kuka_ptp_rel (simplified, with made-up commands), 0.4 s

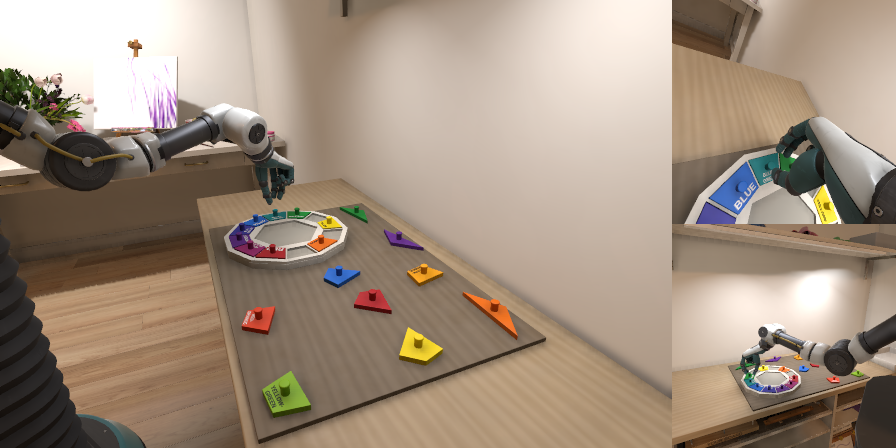R joints 41 10 61 21 -64 -20, 653 -285 85, 3 2 -100, 97 24 4, 22, tips 15 29 124, 24 65 125, 7 66 126, -10 41 66, -21 39 60. Torso joints 357. Base. Camera -28 -959 407, 75 53 -39, 56 -83 -3

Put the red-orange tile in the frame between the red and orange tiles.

PTP_REL {A1 -0.32, A2 0.39, A3 0.51, A4 0.57, A5 -0.14, A6 -0.05}
GRIP(22.0)
SET_base({forward -7.3, left -21.7, turn_left -3.43})
